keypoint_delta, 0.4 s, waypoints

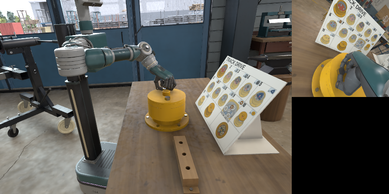R 76 326 802, 0 100 0, 94 0 -34, 7, tips 15 31 107, 19 63 108, 6 44 68, -10 40 60, -21 40 55. Base. Camera 453, -2 40 92, 100 6 0

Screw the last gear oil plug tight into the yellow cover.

R501500501510501504486501494t508527482i505473481m500500496r500501497l500501497 B500500500
